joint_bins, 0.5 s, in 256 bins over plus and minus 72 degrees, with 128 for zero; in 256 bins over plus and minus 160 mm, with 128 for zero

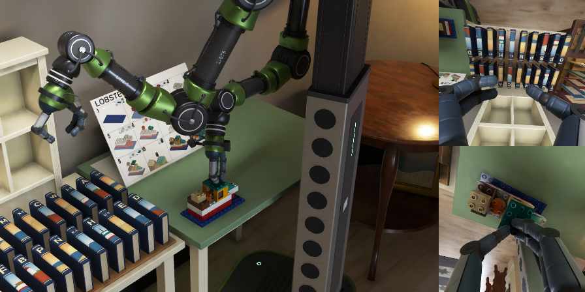R joints -72 0 93 22 -62 147, 174 206 856, -5 -4 -100, 20 -98 3, 2, tips 0 -10 144, 12 8 146, -12 10 146. L joints 43 21 115 -18 -98 -160, 425 585 1128, 0 0 -100, 33 95 0, 42, tips 0 30 130, 12 -29 130, -12 -29 130. Torso joints 731. Base. Camera -534 1718 1967, 36 -78 -51, -91 -42 1

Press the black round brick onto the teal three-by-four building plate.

129 128 127 130 129 127 0 128 128 128 128 128 128 128 128 128 128 128 128 128 128 128 85 128 128 128 128 128 128 128 128 128 128 128 128 128
